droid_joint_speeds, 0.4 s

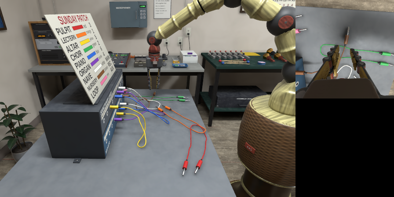R joints 41 29 22 73 -6 53 66, 539 -468 81, -2 -9 -100, -97 23 0, 32. Torso joints 183. Base. Camera 894 553 494, -27 -87 -42, -95 30 -1

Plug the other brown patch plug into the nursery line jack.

[0.06, 0.06, -0.02, -0.07, 0.01, 0.08, 0.49, 0.76, 0.000, 0.000, 0.000, 0.000]
